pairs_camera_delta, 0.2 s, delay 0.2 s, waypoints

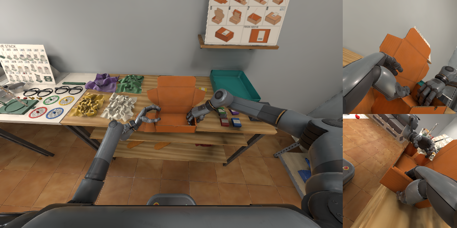R 150 53 707, 0 64 76, -100 -2 2, 12, tips 17 48 120, 26 76 124, 6 77 123, -15 77 120. L -76 4 665, 99 3 14, 1 96 -27, 44, tips 21 -20 123, 27 -80 125, 6 -81 124, -16 -82 121. Base. Head 0 50. Camera 1398, 0 -64 -77

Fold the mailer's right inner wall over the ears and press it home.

R: position x=-3 y=-1 z=+1 rotation rx=-0.1 ry=-0.2 rz=+0.1 grip=-11 thumb thumb_x=+5 thumb_y=+25 thumb_z=-12 index index_x=+0 index_y=-11 index_z=-1 middle middle_x=+0 middle_y=-9 middle_z=-1 ring ring_x=+0 ring_y=-6 ring_z=-1 | L: position x=+0 y=+5 z=+5 rotation rx=-0.5 ry=+0.3 rz=-0.2 grip=+6 thumb thumb_x=-5 thumb_y=+6 thumb_z=+0 index index_x=+0 index_y=+0 index_z=+0 middle middle_x=+0 middle_y=+1 middle_z=+0 ring ring_x=+0 ring_y=+0 ring_z=+0 | base forward=+0 left=+0 turn_left=+0.0 | head pan=+0.6 tilt=-0.1
